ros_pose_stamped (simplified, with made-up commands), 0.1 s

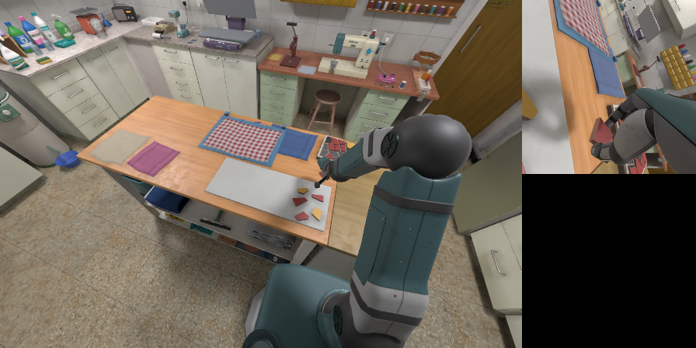R 599 90 81, 23 -25 -94, 85 53 6, 18, tips 16 23 125, 15 69 126, 7 44 68. Base. Head 19 53. Camera 9 198 772, 57 20 -80, 33 -94 0
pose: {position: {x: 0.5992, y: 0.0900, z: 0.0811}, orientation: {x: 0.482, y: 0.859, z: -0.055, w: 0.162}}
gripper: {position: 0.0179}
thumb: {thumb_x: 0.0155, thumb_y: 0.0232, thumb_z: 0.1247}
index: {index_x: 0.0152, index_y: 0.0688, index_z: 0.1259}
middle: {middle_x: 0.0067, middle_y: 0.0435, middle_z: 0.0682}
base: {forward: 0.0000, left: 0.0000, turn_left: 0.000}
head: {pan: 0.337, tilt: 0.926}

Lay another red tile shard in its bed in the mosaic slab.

pose: {position: {x: 0.6562, y: 0.0669, z: 0.0879}, orientation: {x: 0.531, y: 0.832, z: -0.039, w: 0.158}}
gripper: {position: 0.0031}
thumb: {thumb_x: 0.0155, thumb_y: 0.0278, thumb_z: 0.1240}
index: {index_x: 0.0156, index_y: 0.0642, index_z: 0.1251}
middle: {middle_x: 0.0067, middle_y: 0.0435, middle_z: 0.0681}
base: {forward: -0.0001, left: 0.0000, turn_left: 0.000}
